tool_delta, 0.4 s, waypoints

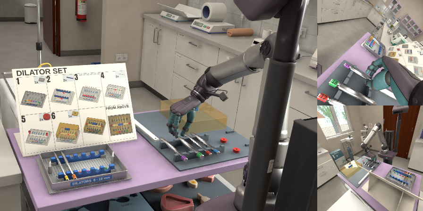R 124 591 1259, -9 100 -4, -87 -10 -48, 13, tips 15 33 125, 24 61 126, 6 61 125, -10 40 66, -21 39 60. Base. Camera 679, 3 36 93, 100 -8 0

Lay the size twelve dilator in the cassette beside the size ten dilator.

R504421504503501499499t500500500i500500500m500499500r500500499l500500500 B499499500
